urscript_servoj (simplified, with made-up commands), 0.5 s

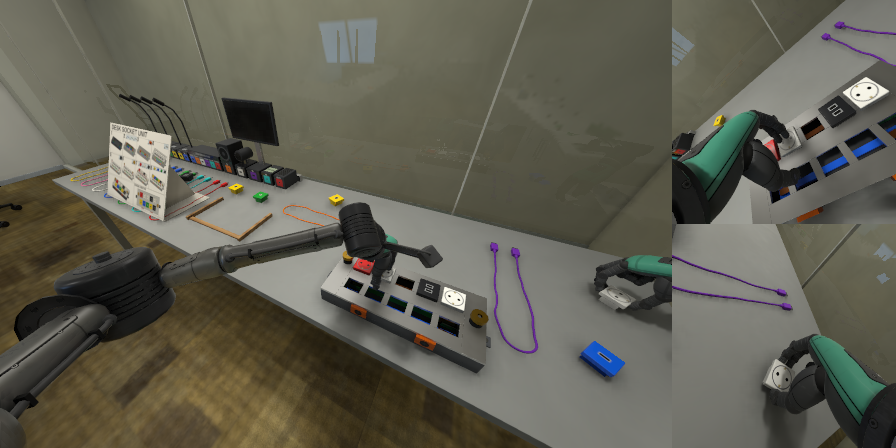R joints 77 71 -80 43 128 -61 -71, 525 -600 830, 0 0 -100, 87 49 0, 39, tips 15 20 124, 23 74 125, 6 74 124, -10 40 65, -21 39 58. L joints 76 24 -76 105 42 -76 56, 502 -56 879, -2 -2 -100, -92 39 1, 50, tips 16 -15 125, 24 -79 125, 7 -79 125, -10 -41 61, -22 -40 56. Torso joints 218. Base. Head 5 29. Camera 159 9 1281, 79 8 -61, 9 -100 -1
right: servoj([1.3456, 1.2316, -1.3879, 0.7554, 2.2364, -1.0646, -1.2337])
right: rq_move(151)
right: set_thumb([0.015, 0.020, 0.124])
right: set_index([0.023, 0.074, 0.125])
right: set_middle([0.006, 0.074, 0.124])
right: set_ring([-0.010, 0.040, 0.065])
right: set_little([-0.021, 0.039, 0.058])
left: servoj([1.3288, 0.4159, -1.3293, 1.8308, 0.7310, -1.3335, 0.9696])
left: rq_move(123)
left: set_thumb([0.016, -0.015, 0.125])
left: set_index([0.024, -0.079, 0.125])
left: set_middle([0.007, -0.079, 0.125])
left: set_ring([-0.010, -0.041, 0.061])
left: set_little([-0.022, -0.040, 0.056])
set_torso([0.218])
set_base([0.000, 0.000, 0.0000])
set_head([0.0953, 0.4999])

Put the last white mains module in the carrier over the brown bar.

right: servoj([1.4048, 1.2566, -1.3726, 0.7904, 2.1736, -1.1117, -1.1747])
right: rq_move(194)
right: set_thumb([0.021, 0.072, 0.098])
right: set_index([0.021, 0.046, 0.116])
right: set_middle([0.005, 0.048, 0.114])
right: set_ring([-0.010, 0.040, 0.059])
right: set_little([-0.021, 0.040, 0.054])
left: servoj([1.2933, 0.4139, -1.3530, 1.8045, 0.7016, -1.2931, 0.9702])
left: rq_move(122)
left: set_thumb([0.016, -0.014, 0.125])
left: set_ring([-0.010, -0.041, 0.064])
left: set_little([-0.022, -0.039, 0.059])
set_base([0.000, 0.000, -0.0001])
